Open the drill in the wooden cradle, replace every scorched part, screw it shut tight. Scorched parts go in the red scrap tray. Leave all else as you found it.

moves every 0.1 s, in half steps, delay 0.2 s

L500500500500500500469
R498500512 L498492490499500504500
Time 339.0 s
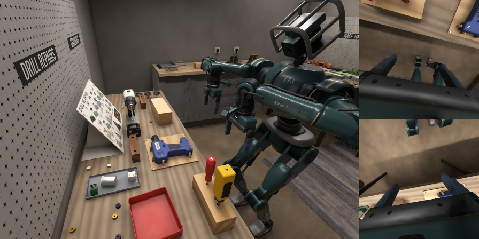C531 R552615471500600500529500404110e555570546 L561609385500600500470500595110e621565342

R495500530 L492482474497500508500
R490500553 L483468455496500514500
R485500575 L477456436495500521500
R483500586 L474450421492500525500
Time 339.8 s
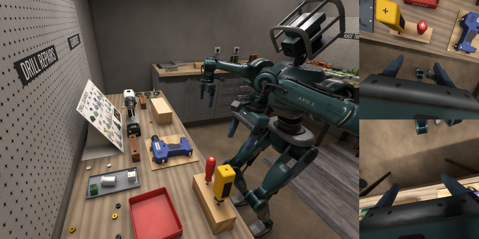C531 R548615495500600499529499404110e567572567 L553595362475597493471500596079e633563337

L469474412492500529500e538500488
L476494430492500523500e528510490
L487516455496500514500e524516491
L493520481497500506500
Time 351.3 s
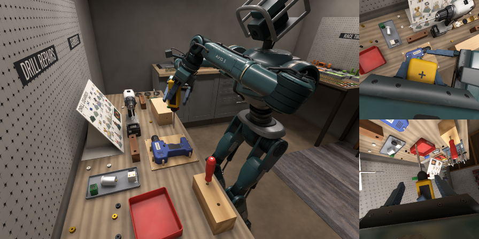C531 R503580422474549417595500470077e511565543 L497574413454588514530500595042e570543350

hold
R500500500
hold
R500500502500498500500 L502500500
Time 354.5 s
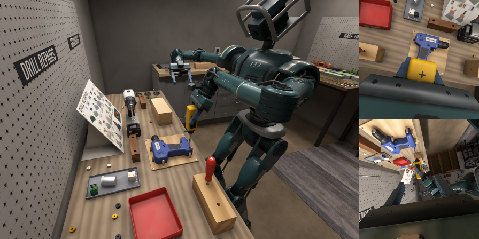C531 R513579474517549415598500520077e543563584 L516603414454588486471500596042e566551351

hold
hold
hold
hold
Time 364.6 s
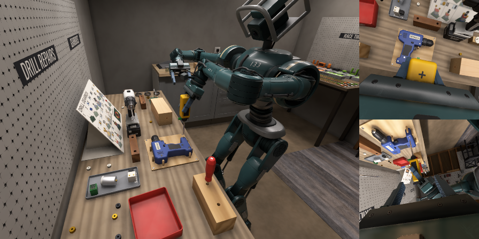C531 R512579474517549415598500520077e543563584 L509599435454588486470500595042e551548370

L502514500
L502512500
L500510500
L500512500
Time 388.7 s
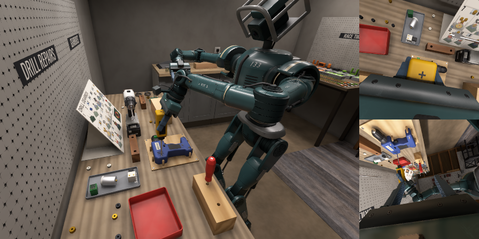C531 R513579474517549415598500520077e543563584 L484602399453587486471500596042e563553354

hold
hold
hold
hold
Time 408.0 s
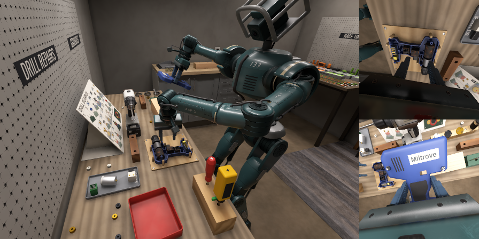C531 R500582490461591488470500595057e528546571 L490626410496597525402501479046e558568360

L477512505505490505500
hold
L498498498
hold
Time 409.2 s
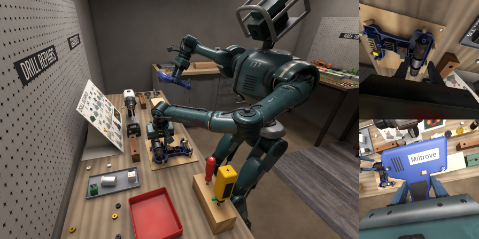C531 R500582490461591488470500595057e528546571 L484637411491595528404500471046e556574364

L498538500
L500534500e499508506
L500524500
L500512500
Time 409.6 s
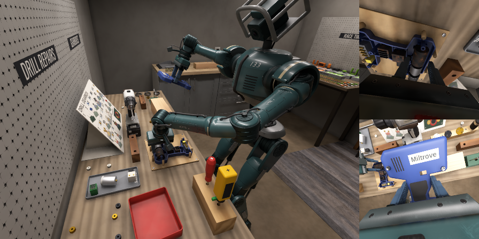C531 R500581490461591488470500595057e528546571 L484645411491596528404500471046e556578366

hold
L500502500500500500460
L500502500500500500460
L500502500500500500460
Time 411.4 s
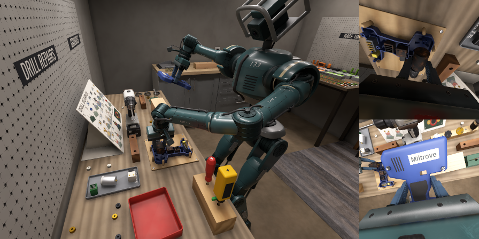C531 R499582490461591488470500595057e528546571 L485632410491596528404499471035e558571361

L582458452
R500498500 L584458452
L584458454
L584460452498502498500
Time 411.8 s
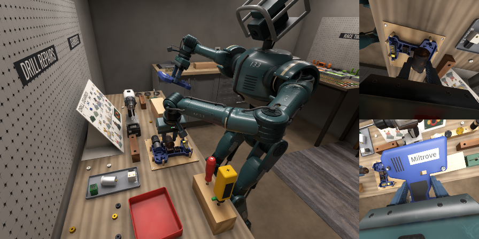C531 R500582490461591488470500595057e528546571 L500621402490595528404499471035e572565346

L584460452
L584458452
L582460456
L575464457
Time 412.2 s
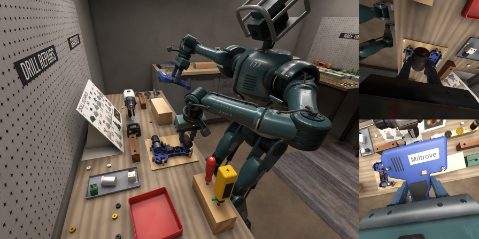C531 R499581490461591488470500595057e528546571 L518612392491596528404499471035e590562337

L560472467
L540478476
L520490487500500500500
L507496497
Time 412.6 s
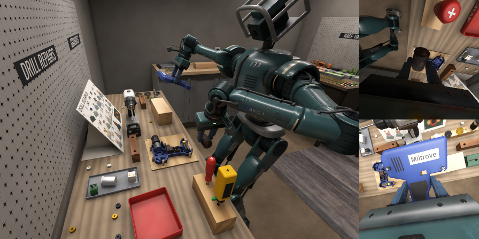C531 R500581490461591488470500595057e528546571 L533604384491596528404500471035e604559332

hold
hold
B503498496
B511492484
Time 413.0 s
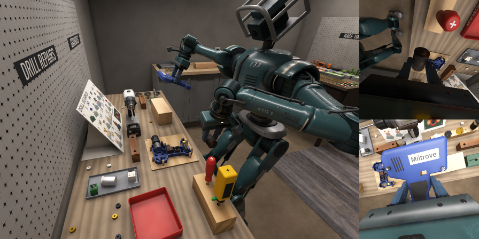C531 R499581490461591488470500596057e528546571 L535604383491596528404499471035e605559332

B521483467
B531475452
B537470443
B539468440
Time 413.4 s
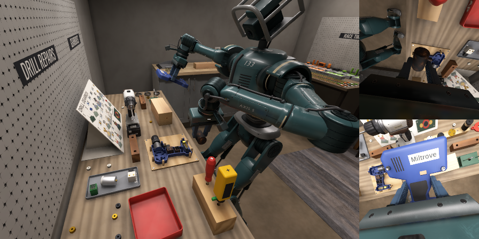C531 R493581504460591491479500598057e528546581 L518604394493596529402499480035e584559337

B537469443
B532474450
B524481463
B513490480
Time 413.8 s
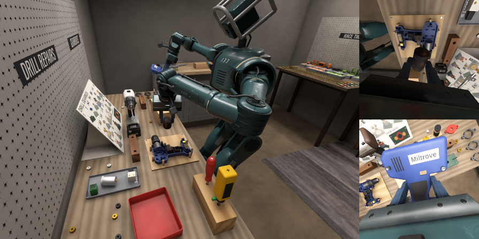C531 R481582533459591498496501600057e530546603 L487604420499596529400500497035e543559353

hold
hold
hold
hold
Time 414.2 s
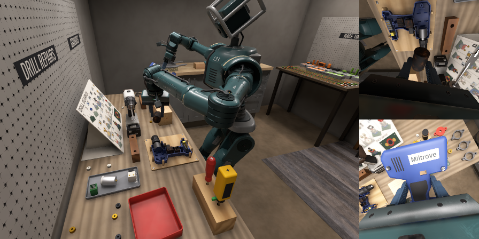C531 R480581539459591499499500600057e531546607 L482604425500596529400499500035e535559357

hold
hold
hold
L510504485500508500500
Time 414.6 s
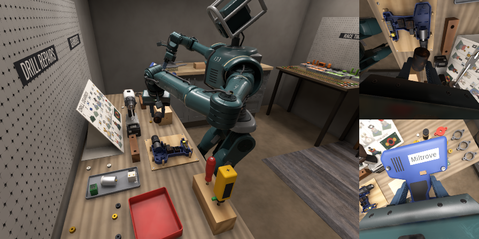C531 R480581538459591499499500600057e531546607 L483604425500596529400499500035e535559357

L523512467500516500500
L537520445500526500500
L543526428500534500500
L543530416500540500500
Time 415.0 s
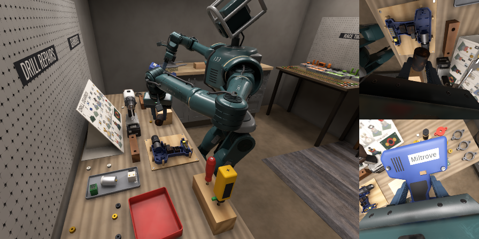C531 R480581539459591499499500600057e531546607 L487606419503596529401499512035e542560354

L540532409500542500500
L533534404500546500500
L527536401498548500500
L517536399498548500500
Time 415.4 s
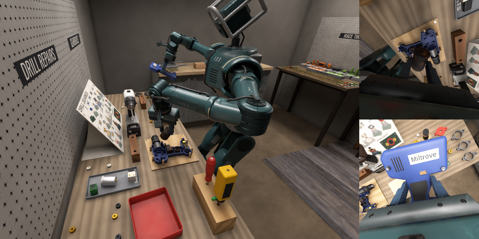C531 R480581539459591499499500600057e531546607 L496613399512595527409499542035e556560350

L509536400500546500500
L499536399500546500500
L491536399498548502500
L481536400498546502500
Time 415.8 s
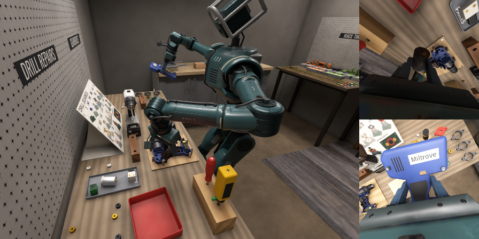C531 R480581539459591499499500600057e531546607 L499622377521595522429500570035e560560349

L475534401500544502500
L469530410500542502500
L466528420498538502500e450510511
L469522439498530500500e458504512
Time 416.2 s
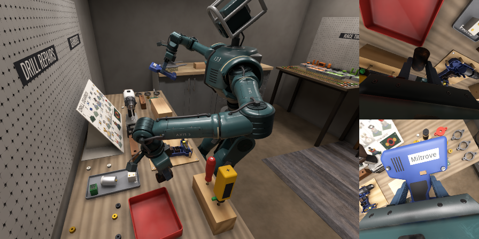C531 R480581538459591499499500600057e531546607 L494629356526595514456499590035e553563351

L476512458498520502500
L487504480500510502500
L495500493500504500500
hold
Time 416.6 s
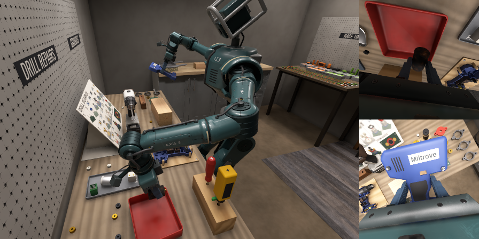C531 R480581539459591499499500600057e531546607 L490633346528596509470500595035e547564352

hold
L502510500
L506524501498498500500
L504538501
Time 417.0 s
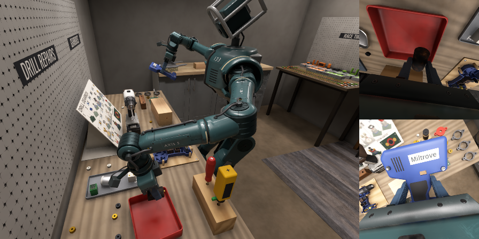C531 R480581539459591499499500600057e531546607 L490633346528595509471500596035e546564353

L500542500500500500500
L500546500
L500544500
L500536500
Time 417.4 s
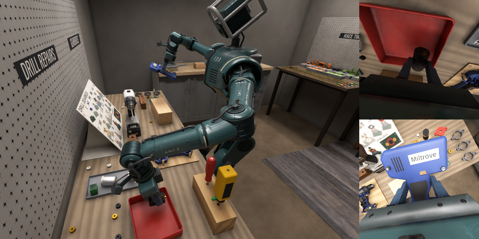C531 R480581539459591499499500600057e531546607 L490643346529595509470500596035e545567353

L500524500
L500510500
L500506500500500500511
hold
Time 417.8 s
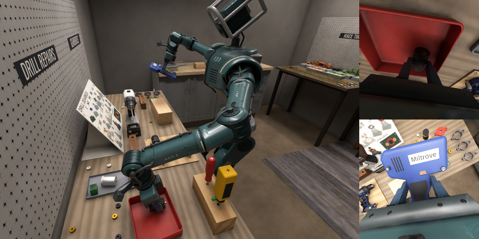C531 R480581539459591499499500600057e531546607 L490648346529595508471501596035e543569354

hold
hold
hold
hold
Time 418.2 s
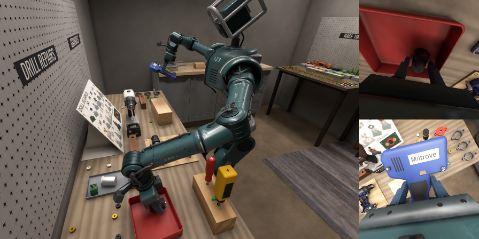C531 R480582539459591499499500600057e531546607 L490649346529595508471500596046e543569354

L500500500
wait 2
L500480500
L500456500500500500514
L500430500
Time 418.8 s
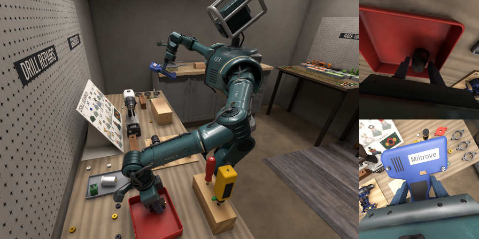C531 R480581539459591499499500600057e531546607 L490647346529595508471500596046e543568354

L493416503
L463432519499506506500
L430462536496512512500
L410486545496514514500
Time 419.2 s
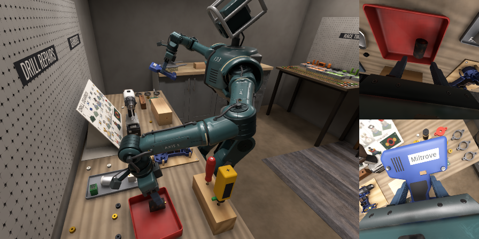C531 R480581539459591499499500600057e531546607 L487632347527596508472500596060e545565353

L406500546496514516500e435504528
L404510546498514516500e434504534
L404514546498514516500e437506539
L406518548498516516500
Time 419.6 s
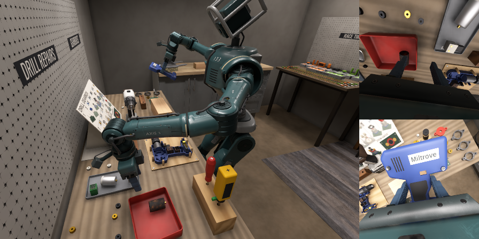C531 R480581539459591499499500600057e531546607 L467631357517598503482500598060e531566359

L408520547497516518500
L410524545500514516500
L419528540500512514500
L439530531498508512500
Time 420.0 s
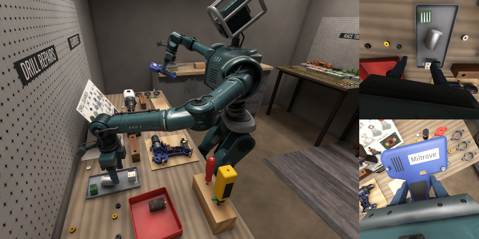C531 R480581539459591499499500600057e531546607 L447635367506600500494500600060e517569370

L463528519499504508500
L483518507
L496506501500502502500
hold
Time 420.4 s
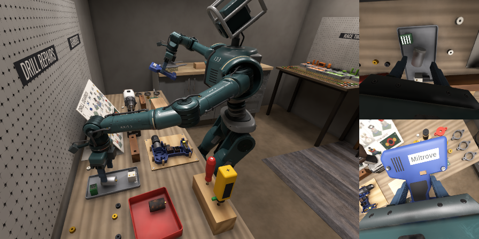C531 R480581539459591499499500600057e531546607 L437641372500600500498500600060e511572378

hold
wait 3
L500500498
hold
hold
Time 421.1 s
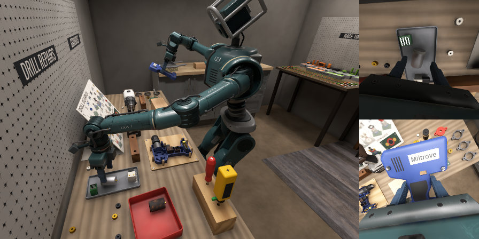C531 R480581539459591499499500600057e531546607 L437641372500600499499501600060e511572377

hold
L504504499
L509508497502498498500
L509520497
L504532499
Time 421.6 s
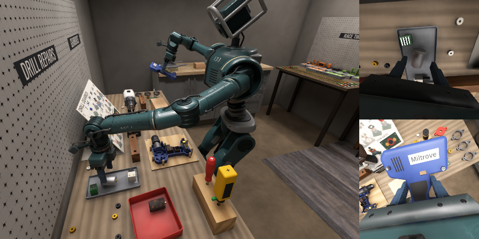C531 R480581539459591499499500600057e531546607 L438642371500600499498500600060e512572377

L500534500
L498526500
L500514500
hold
